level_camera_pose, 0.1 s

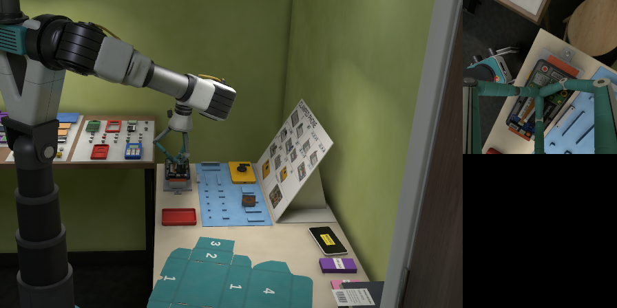R -169 847 1839, -16 99 -4, 98 16 7, 0, tips 0 -6 167, 5 2 166, -5 2 165. Base. Camera 1677, 2 39 92, 100 -4 0
R458712710484599496598516507000t500500500i500500500m500500500 B500500500

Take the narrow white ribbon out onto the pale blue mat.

R458716709484599496598516508000t500502499i498500499m503500500
